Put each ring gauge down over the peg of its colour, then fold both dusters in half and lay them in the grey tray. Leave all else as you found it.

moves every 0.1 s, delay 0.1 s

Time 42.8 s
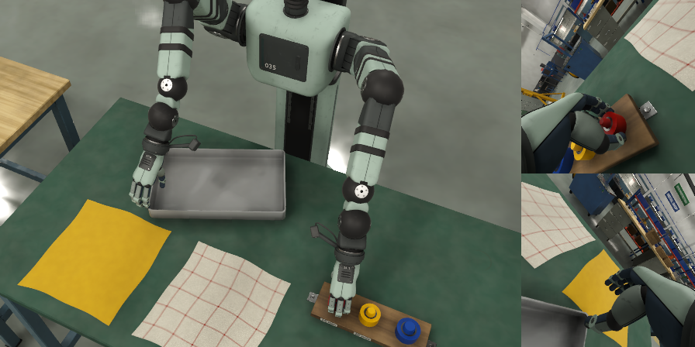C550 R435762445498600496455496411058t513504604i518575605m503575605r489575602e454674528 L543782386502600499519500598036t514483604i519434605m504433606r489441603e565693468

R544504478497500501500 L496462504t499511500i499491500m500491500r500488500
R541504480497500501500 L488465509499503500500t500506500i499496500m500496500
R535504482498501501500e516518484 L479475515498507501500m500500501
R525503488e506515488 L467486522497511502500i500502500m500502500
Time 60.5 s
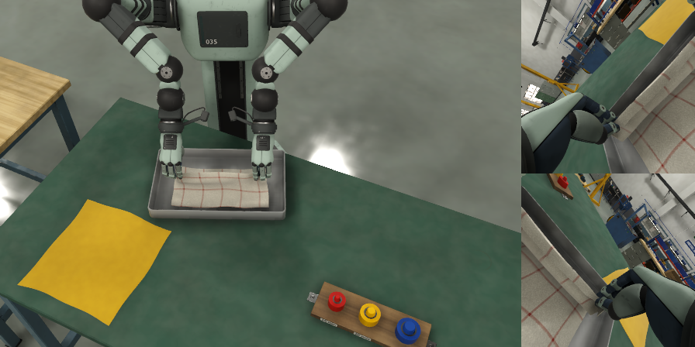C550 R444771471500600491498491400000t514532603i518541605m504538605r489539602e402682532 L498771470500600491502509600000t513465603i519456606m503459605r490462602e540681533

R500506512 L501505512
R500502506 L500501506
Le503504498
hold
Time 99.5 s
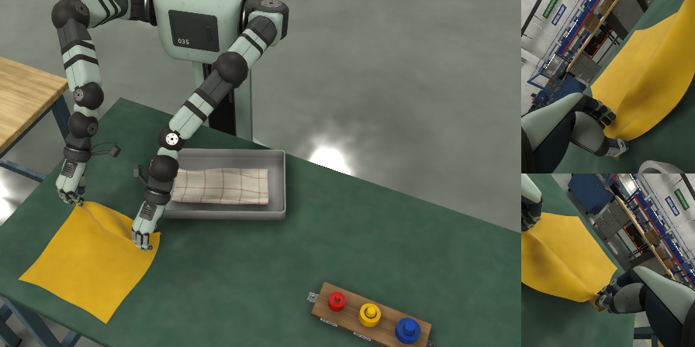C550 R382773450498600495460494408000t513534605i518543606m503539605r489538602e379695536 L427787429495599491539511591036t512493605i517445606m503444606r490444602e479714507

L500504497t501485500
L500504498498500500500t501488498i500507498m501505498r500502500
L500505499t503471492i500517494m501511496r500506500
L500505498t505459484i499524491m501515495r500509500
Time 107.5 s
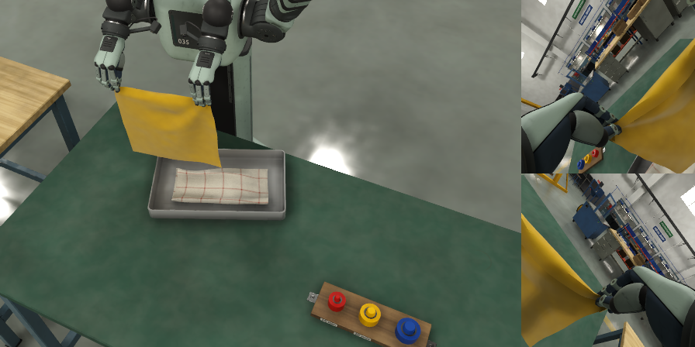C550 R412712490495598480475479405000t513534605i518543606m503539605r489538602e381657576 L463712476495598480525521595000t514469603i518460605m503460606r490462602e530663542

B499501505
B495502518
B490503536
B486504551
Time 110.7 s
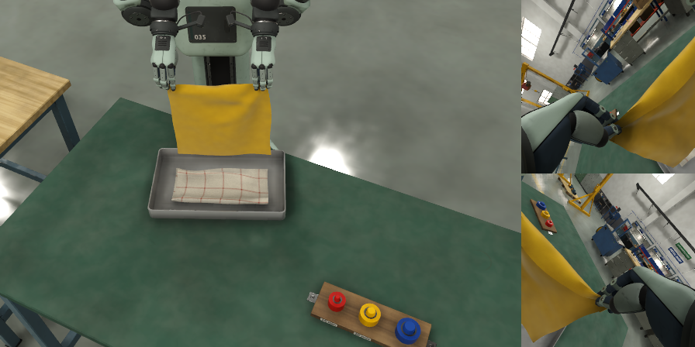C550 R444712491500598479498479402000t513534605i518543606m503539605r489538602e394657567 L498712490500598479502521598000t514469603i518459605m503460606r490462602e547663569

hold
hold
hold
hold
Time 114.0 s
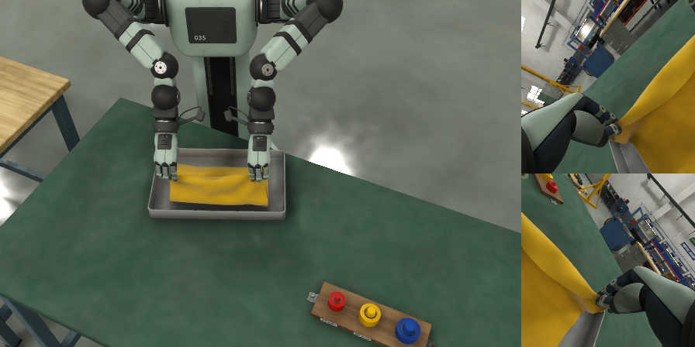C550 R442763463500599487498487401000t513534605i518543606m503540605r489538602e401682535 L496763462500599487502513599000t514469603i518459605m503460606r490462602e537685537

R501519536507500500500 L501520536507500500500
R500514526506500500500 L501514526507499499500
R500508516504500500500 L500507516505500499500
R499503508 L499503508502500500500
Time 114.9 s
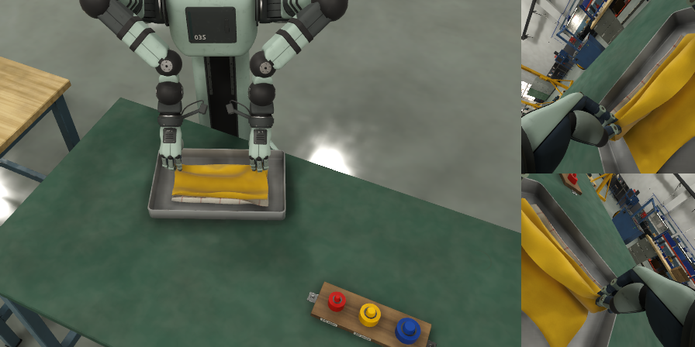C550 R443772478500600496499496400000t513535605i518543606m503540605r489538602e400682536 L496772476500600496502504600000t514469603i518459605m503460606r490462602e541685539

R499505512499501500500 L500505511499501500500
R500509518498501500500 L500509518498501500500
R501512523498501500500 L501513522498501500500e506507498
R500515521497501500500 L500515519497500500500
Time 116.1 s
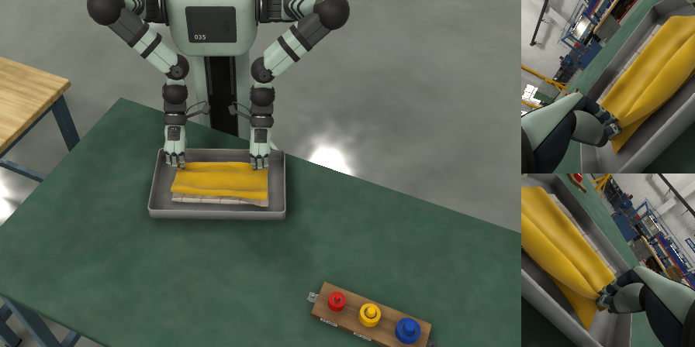C550 R443782488500599490497490401000t513535605i518543606m503540605r489538602e404685533 L496783487500599490503510599000t514469603i518459605m503460606r490462602e542690536

hold
L500499500
hold
L500499500
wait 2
R500499501t506541473i496473485r500501500 Lt504463478i496525485
Rt503527485i498486493m501499497r499509502 L500498501t502475488i498513493m501503496r498491502
R500498501t500496499i500511501m500521502r498522502 L500497501t499504500i500488501m500480501r498478503
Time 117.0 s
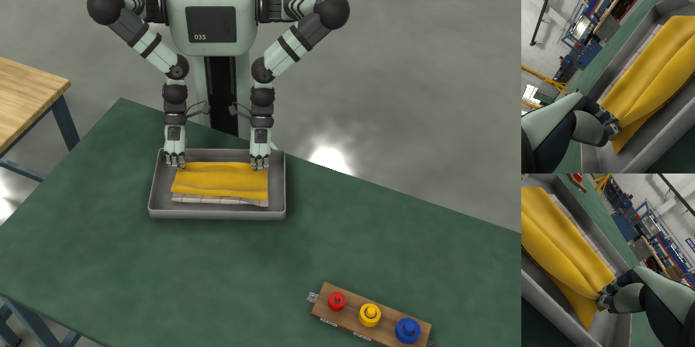C550 R443782488500599490497490401000t513534605i518543606m503540605r489538602e404685533 L496783486500599490503510599000t514469603i518459605m503460606r490462602e542690536

R500497501t499472500i500531501m500531502r500532500 L499496501t498526502i500468501m500469500r500467501
R500497501t499465500i500530499m500532500r500525499 L499496501t499531501i499470500m500473499r500476499
R499496501i498523497m500518498r502514498 L500497501i499476498r502487498
R499495501t500488499i498509498m500508498r501509498 L500496501t500510499i500490499m500492499r501492498
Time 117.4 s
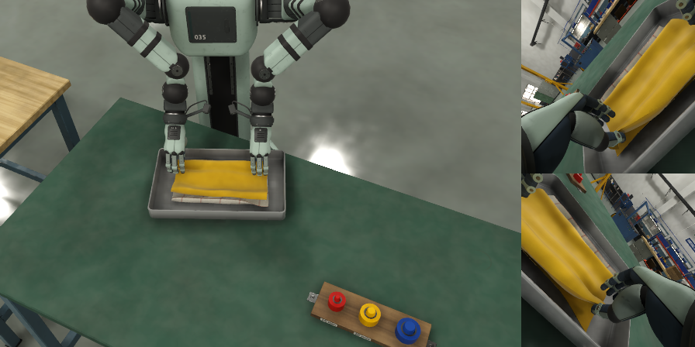C550 R443781488500600490497490401040t513514606i519567607m503568607r488568604e404684533 L496781486500599490503510599041t513487606i518434607m503433607r488432604e542689537

R500493501i499502499r501505499 L500493502r501494499
R500489501 L500488502
R499483501t500501500e494493506 L500483501i500501500
R497471501e489487512 L501472502
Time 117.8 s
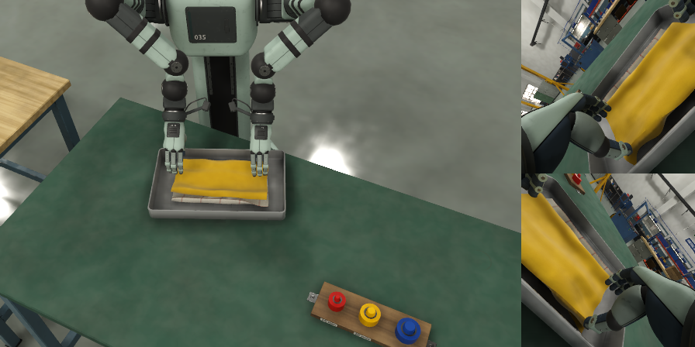C550 R443778488500600490497490401060t513502605i518575605m503576605r489576602e403682535 L497778486500599490503510599060t513497605i518424606m503425606r489424602e543687538

R495460501e485480519 L504459502
R489453502502499500500e477478524 L510452504502499500500
R484451503505498500500e470480527 L516450505505498500500
R481453502506498500500e470485526 L518453505506498500500
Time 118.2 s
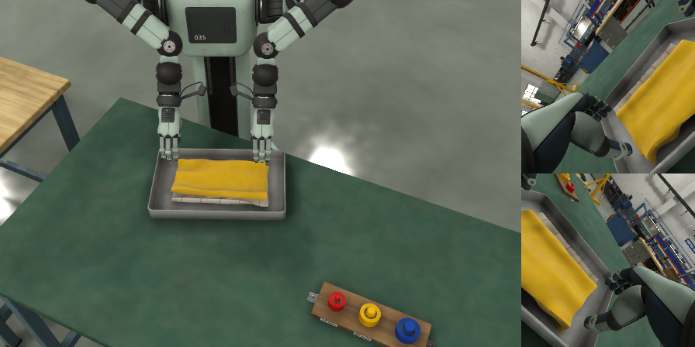C550 R440762488500600491498491400060t513503605i518575605m503576605r490576602e395674543 L499762487500600491502509600060t513497605i518425606m503425606r490424602e547679547

R480459501505498500500 L518460505506498499500
R485471500504499500500 L514470503
R491482500503500500500 L509481502502499500500
R496491501 L505491502
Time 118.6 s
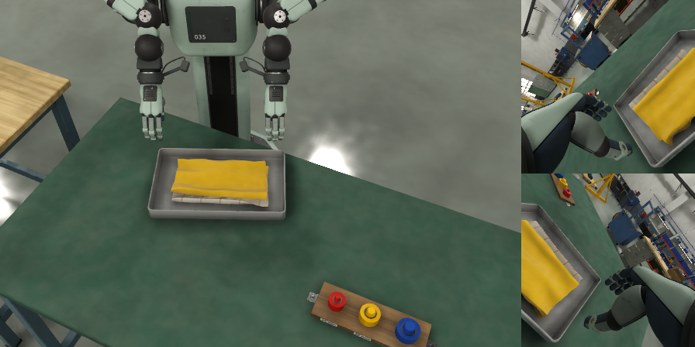C550 R433745489501600499500499400060t513503605i518575605m503576605r490576602e384668554 L506745489500600499500501600060t513497605i518425606m503425606r490424602e552673558

hold
hold
L499500501
hold
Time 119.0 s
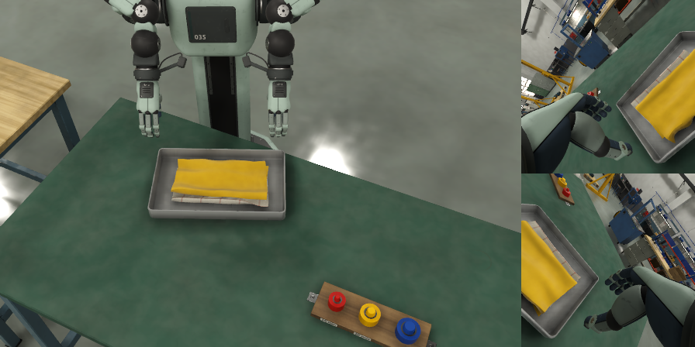C550 R432743489500600500500500400060t513503605i518575605m503576605r490576602e384668555 L508743489500600500499500600060t513497605i518425606m503425606r490424602e553672559

hold
hold
hold
hold
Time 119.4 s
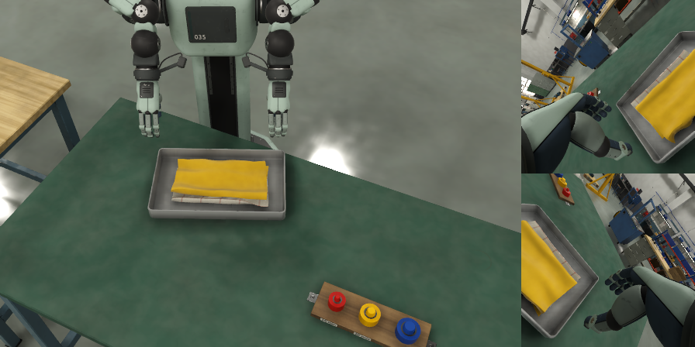C550 R432743489500600500500500400060t513503605i518575605m503576605r490576602e384668555 L507743489500600500499500600060t513497605i518425606m503425606r490424602e553672559

hold
hold
hold
hold
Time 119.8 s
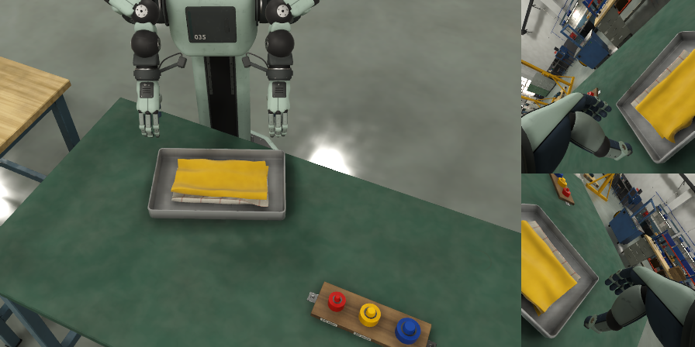C550 R432743489500600500500500400060t513503605i518575605m503576605r490576602e384668555 L507743489500600500499500600060t513497605i518425606m503425606r490424602e553672559

done
